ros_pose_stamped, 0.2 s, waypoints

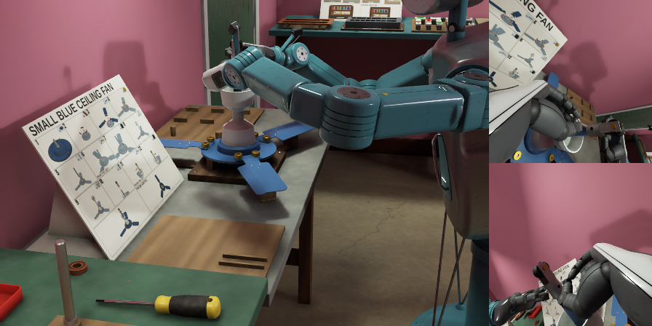R 679 -27 276, 2 100 -4, 98 -1 21, 2, tips 18 33 107, 18 57 108, 7 44 63. L 678 86 278, -2 -100 -5, -87 -1 50, 4, tips 15 -36 124, 24 -55 125, 5 -55 125. Base. Camera 277 1524 616, 23 -90 -36, -97 -24 -2
right_pose: {position: {x: 0.6785, y: -0.0274, z: 0.2764}, orientation: {x: -0.459, y: -0.558, z: -0.543, w: 0.428}}
right_gripper: {position: 0.0021}
right_thumb: {thumb_x: 0.0180, thumb_y: 0.0334, thumb_z: 0.1066}
right_index: {index_x: 0.0184, index_y: 0.0570, index_z: 0.1077}
right_middle: {middle_x: 0.0068, middle_y: 0.0440, middle_z: 0.0630}
left_pose: {position: {x: 0.6780, y: 0.0862, z: 0.2784}, orientation: {x: 0.626, y: -0.368, z: 0.338, w: 0.599}}
left_gripper: {position: 0.0044}
left_thumb: {thumb_x: 0.0153, thumb_y: -0.0356, thumb_z: 0.1241}
left_index: {index_x: 0.0240, index_y: -0.0549, index_z: 0.1251}
left_middle: {middle_x: 0.0053, middle_y: -0.0551, middle_z: 0.1254}
base: {forward: 0.0000, left: 0.0000, turn_left: 0.000}

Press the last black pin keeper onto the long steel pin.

right_pose: {position: {x: 0.6786, y: -0.0275, z: 0.2764}, orientation: {x: -0.459, y: -0.558, z: -0.543, w: 0.428}}
right_gripper: {position: 0.0000}
right_thumb: {thumb_x: 0.0183, thumb_y: 0.0365, thumb_z: 0.1048}
right_index: {index_x: 0.0196, index_y: 0.0534, index_z: 0.1060}
right_middle: {middle_x: 0.0068, middle_y: 0.0440, middle_z: 0.0629}
left_pose: {position: {x: 0.6781, y: 0.0796, z: 0.2776}, orientation: {x: 0.621, y: -0.371, z: 0.338, w: 0.602}}
left_gripper: {position: 0.0000}
left_thumb: {thumb_x: 0.0153, thumb_y: -0.0446, thumb_z: 0.1211}
left_index: {index_x: 0.0230, index_y: -0.0514, index_z: 0.1241}
left_middle: {middle_x: 0.0057, middle_y: -0.0479, middle_z: 0.1224}
base: {forward: -0.0001, left: 0.0002, turn_left: 0.000}
